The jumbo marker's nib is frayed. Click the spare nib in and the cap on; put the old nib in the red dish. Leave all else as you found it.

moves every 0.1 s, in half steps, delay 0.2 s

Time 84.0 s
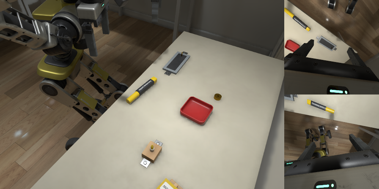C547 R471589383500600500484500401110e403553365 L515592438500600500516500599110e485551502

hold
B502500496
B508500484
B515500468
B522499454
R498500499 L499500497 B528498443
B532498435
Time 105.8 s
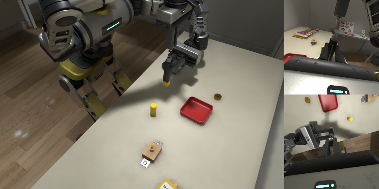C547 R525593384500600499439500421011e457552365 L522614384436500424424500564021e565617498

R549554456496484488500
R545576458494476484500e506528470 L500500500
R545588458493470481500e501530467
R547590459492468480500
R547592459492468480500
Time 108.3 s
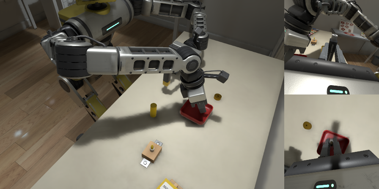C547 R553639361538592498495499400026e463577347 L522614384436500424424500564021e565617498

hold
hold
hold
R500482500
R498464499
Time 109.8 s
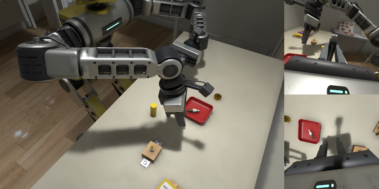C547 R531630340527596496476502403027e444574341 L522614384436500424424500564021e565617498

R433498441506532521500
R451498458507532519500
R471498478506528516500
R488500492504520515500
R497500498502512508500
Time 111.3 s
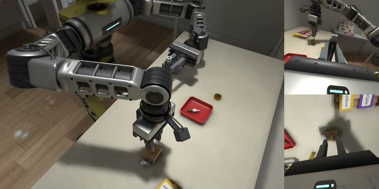C547 R510631322500600499439500420027e439576338 L522614384436500424424500564021e565617498

R500532500
R500520500
R500508500
hold
hold
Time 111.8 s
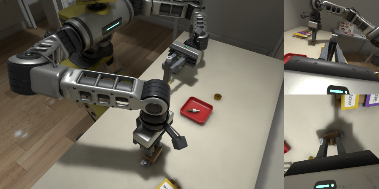C547 R510638322500600499439500420027e439579337 L522614384436500424424500564021e565617498

R500500500500502500473
hold
hold
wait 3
R500488500
R500474500
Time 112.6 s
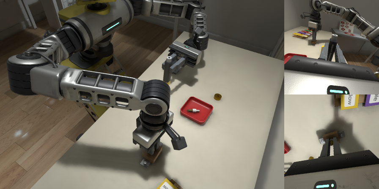C547 R510638322500600499439500421012e439580337 L522614384436500424424500564021e565617498

R502458508
R506448523
R511444548e508466517
R516446570
R518444582
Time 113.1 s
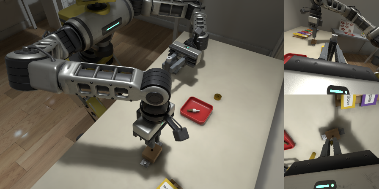C547 R510630324501600499439500421012e439577338 L522614384436500424424500564021e565617498

R521440588
R520440593
R520440593e526458534
R521440591e529458539
R522440589e531462540
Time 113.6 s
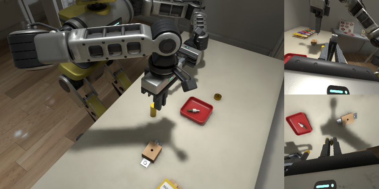C547 R515614347500600499439499421012e443567344 L522614384436500424424500564021e565617498

R519442587e532466543
R518446584e531468544
R517462579e531474540
R517480572e528482533
R515504560e522490524
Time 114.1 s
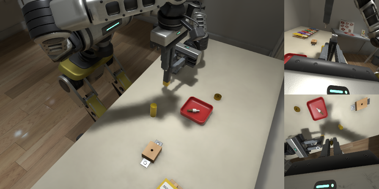C547 R521598371500600499439499421012e451556356 L522614384436500424424500564021e565617498

R511522545
R505520525
R502510508
hold
hold
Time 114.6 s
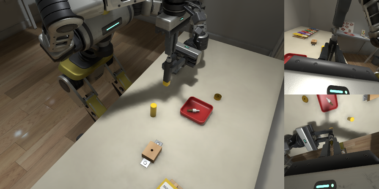C547 R524599385500600499439499421012e456554362 L522614384436500424424500564021e565617498

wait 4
R501502498
R501506498
R500508500
R500508500
R500506500
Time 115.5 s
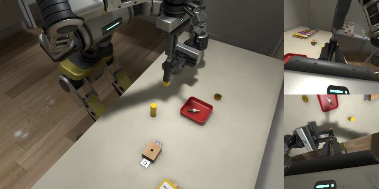C547 R524600385500600499439500421012e457554361 L522614384436500424424500564021e565617498

R500506500
R500504500
hold
hold
R500504500
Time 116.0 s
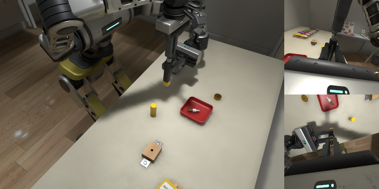C547 R524601385500600499439500421012e457555361 L522614384436500423423500564021e565617498

R500510500
R500518500 L500494500
R500520500 L500488500
R500522500 L500480500
R500528500 L500472500
R500530500 L498470499
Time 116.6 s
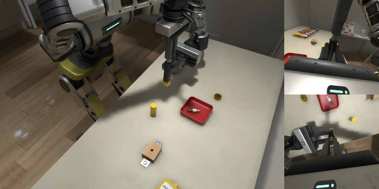C547 R524603386501600499439500421012e457555360 L522614384436501424424500564021e565616498

R498530499
R498526499 L498480499
R498522499 L498484499
R500512500 L498492499
R500504500 L500500500
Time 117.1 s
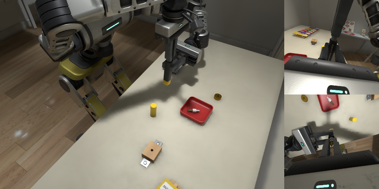C547 R524603385502600500439501421012e456556359 L522613384436502424424499564021e565615498

R500500500 L500506500
R500496500 L500510500
hold
hold
hold
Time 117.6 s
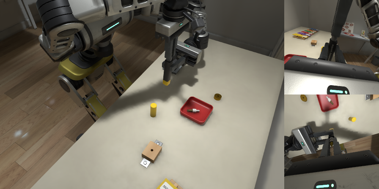C547 R524603386500600499439499421012e457556360 L522613384436500424424500564021e565617498

R500496500502500501526
hold
hold
hold
hold
hold
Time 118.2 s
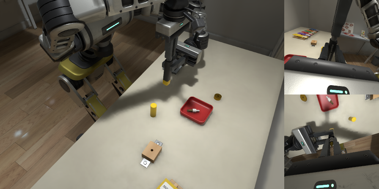C547 R524603386500600499439499421012e457556360 L522613384436499424424500564021e565617498

hold
hold
R500492500e496492507
R500476500
R501456496
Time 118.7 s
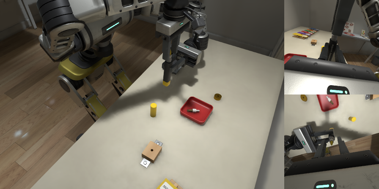C547 R524602385500600500439500421038e457556360 L522614384436500424424500564021e565617498

R504440483
R509442465
R512460443
R504500436
R488544449e476514467
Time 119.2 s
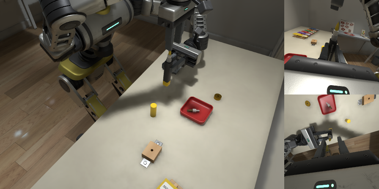C547 R525589380500600500439500421038e458553363 L522614384436500424424500564021e565617498

R474574459
R467588463
R465598462
R464600464e458534455
R466594465e462532463
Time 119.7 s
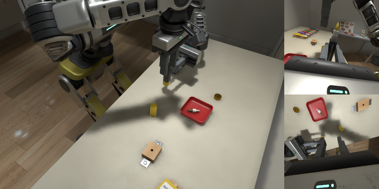C547 R520605367500600500439500421038e451559354 L522614384436500424424500564021e565617498

R469586467e467534466
R476568474e476528474
R486542486
R493520493
hold
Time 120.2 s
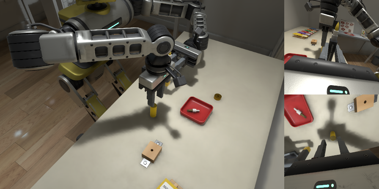C547 R512628359500600500439500421038e442568344 L522614384436500424424500564021e565617498

hold
hold
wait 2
R499512502
R499526502
R500540500
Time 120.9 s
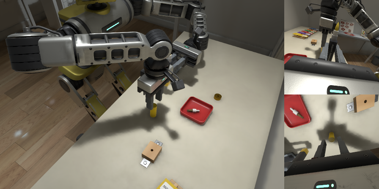C547 R512629358500600500439500421038e441569343 L522614384436500424424500564021e565617498

R500546500
R500542500
R500532500
R500518500
hold
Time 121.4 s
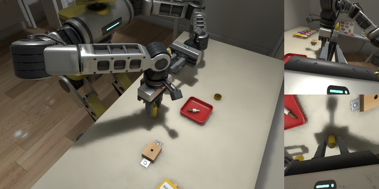C547 R511639358500600500439499421038e443573341 L522614384436500424424500564021e565617498

R500500500
R500500500500498500462
hold
hold
hold
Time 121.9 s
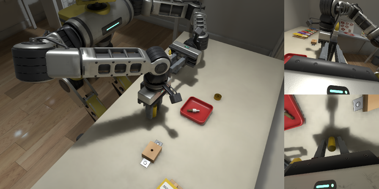C547 R511641358500600500439500420024e443574340 L522614384436500424424500564021e565617498

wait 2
R500482500e497488505
R501464503e494480508
R501448510e495478511
R501438517e496474514
R499420526e497468519
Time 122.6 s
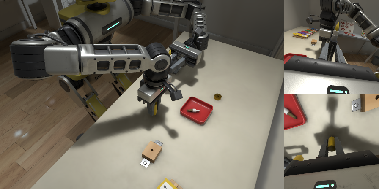C547 R511638358500600500439500420020e442572341 L522614384436500424424500564021e565617498

R498404535e498462525
R499398538e500460529
R499396538e503458531
R499396538e506460535
R502402540e511462538
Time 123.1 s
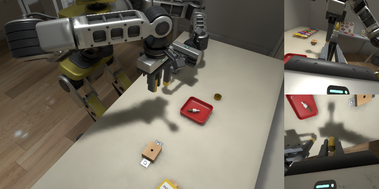C547 R511615366500600500439500420020e442562347 L522614384436500424424500564021e565617498

R516420544500500500500
R533442548
R550472550
R558496550
R544518534
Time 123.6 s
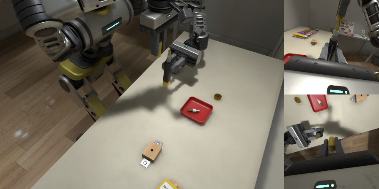C547 R515591378500600500439499421020e448553358 L522614384436500424424500564021e565617498

R524532518e517504507
R508540506e502504497
R502538501
R501528498
R498516499
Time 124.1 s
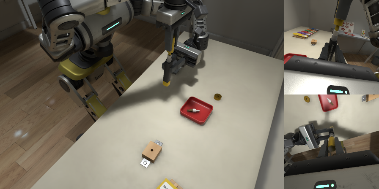C547 R524596386500600499439499421020e457553363 L522614384436500424424500564021e565617498

R498508499
R500504500
hold
hold
hold
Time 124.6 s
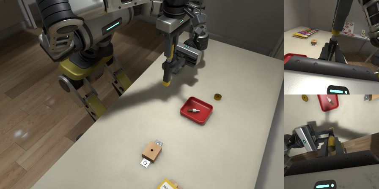C547 R524600386500600500439500421020e457554361 L522614384436500424424500564021e565617498

hold
R500502500
R500504500
R501508498
R501508498
R500506500
hold
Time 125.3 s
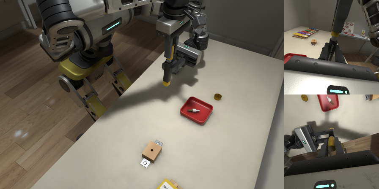C547 R524602385500600500439500421020e457555361 L522614384436500424424500564021e565617498

hold
hold
R500504500
R500510500
R500516500 L500496500
R500520500 L500490500
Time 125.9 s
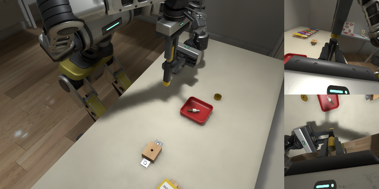C547 R524603386500600500439500421020e457555361 L522614384436500424424500564021e565617498

R500522500 L500484500
R500528500 L500474500
R500530500 L498472499
L498472499
R498524499
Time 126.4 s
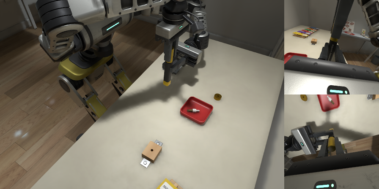C547 R524605386501600500439501421021e457556359 L523613384436502424424499565021e565616498

R498520499 L498484499
R498512499 L498492499
R500504500 L498500499
R500498500 L500506500
R500494500 L500512500
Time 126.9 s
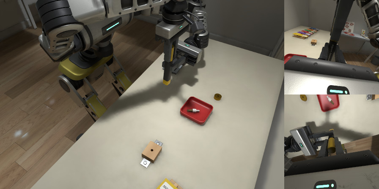C547 R524604385500600499439500421020e457556360 L522612384436501424424499564021e565615498

hold
hold
hold
R500500500500500500500
hold
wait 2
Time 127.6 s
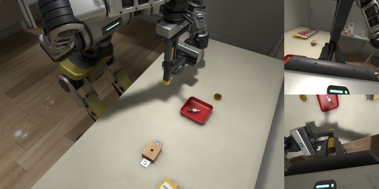C547 R524604385500600498439499421020e457556360 L522612384436500423423500564021e565617498

R500500500500500500500
hold
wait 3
R500498500500500500522
hold
hold
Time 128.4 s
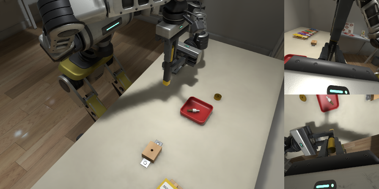C547 R524605385500600498439498421020e457556360 L522613384436499423423500564021e565617498

hold
R499490502502500501500
R499470502504500501500
R498448496 L500502500
R498432489500500500500 L499502502501500498500
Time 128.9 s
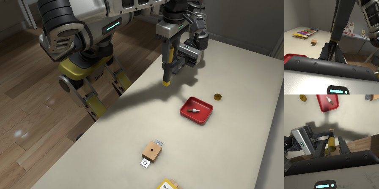C547 R524604385500600498439499421042e457556360 L522614384435500424424500565021e565617498

R492440468 L494504501507500493500
R483466438e479498488 L487504498516500487500
R477488412e468506472 L479508496527500477500
R474496398e466514465 L473512497537500469500
R473500393e468520465 L469514499543500464500
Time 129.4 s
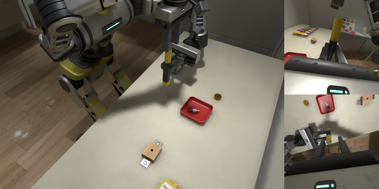C547 R522590378500600499439500421042e455554361 L521615384436508424424500565021e565612498

R471500392e473522468 L471514500545500461500
R474500398e479518474 L473512501547500459500
R477500408e484516480 L473512501548500460500
R482500430 L473510504548500460500
R489500459 L473510504545500461500
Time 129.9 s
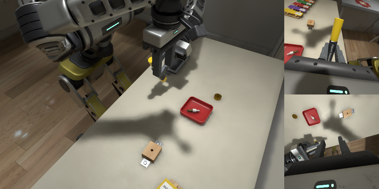C547 R515589350500600500439500421042e447559352 L513618384446556437424500565021e558575488

R497500483 L475512505545500461500
L474518507545500461500
L474530507544500462500e401464422
L477548506542500463500
L482562505534500470500
